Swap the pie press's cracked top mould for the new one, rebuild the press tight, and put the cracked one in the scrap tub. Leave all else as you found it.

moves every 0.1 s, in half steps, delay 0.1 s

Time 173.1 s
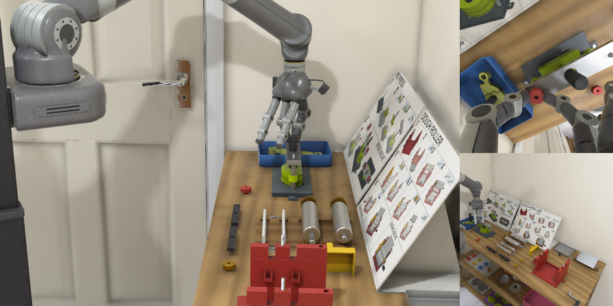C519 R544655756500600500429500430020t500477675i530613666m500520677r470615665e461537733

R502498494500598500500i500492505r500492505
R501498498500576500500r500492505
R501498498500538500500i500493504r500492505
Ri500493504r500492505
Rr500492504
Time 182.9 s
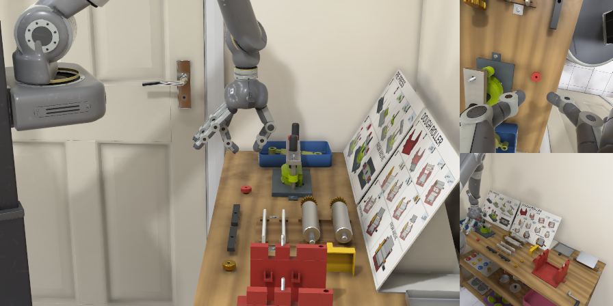C519 R511658723500600500401500489035t500469676i530625657m500528678r470624657e481511674

R500560500r500501500
R500532500
hold
hold
hold
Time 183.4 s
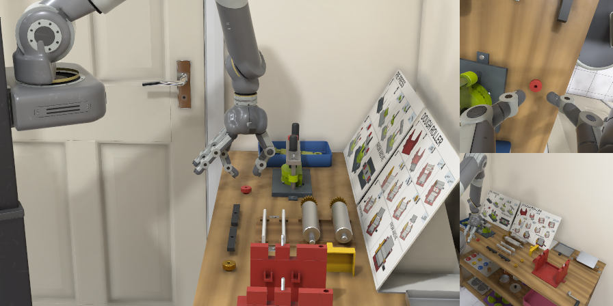C519 R511669723500600500401500489035t500469676i530625657m500528678r470624658e484516677

R500500500
R501500498
R501508498
R502524501
R502536501
R502538501
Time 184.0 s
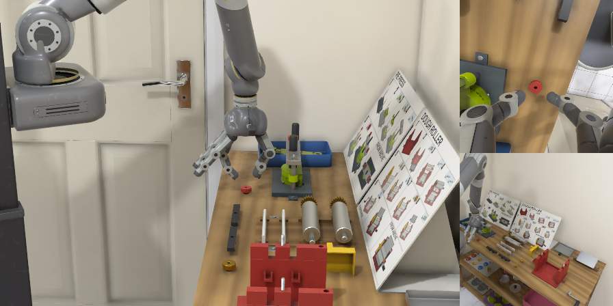C519 R511672723500600500401500490035t500469676i530625657m500528678r470624658e486520679

R501534503500500500500
R500528500
R500520500
R500508500
hold
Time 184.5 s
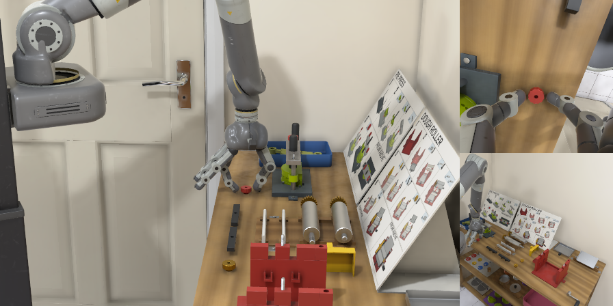C519 R511680723500600500401500490035t500469676i530625657m500528678r470624658e488525681

hold
R500500500
Rt500505500m500494500
hold
Rt500505500m500494500
Rt500505500m500496500
